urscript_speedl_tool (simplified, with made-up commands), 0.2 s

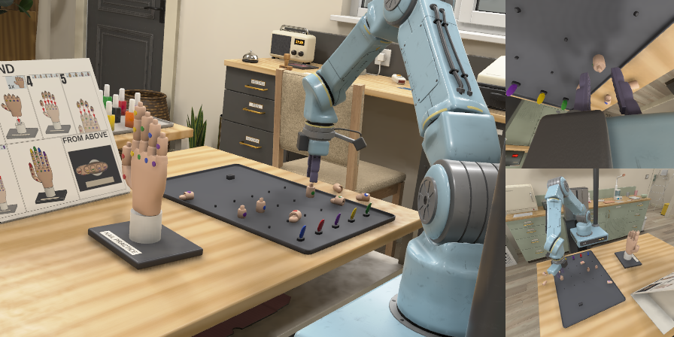R 174 409 1447, 0 100 0, -9 0 100, 29. Base. Camera 466, 3 27 96, 100 -10 0

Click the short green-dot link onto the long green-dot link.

speedl(in_tool([-0.005, 0.005, 0.005, 0.01, 0.00, -0.02]), a=5)
rq_move(153)
set_base([0.000, 0.000, 0.00])
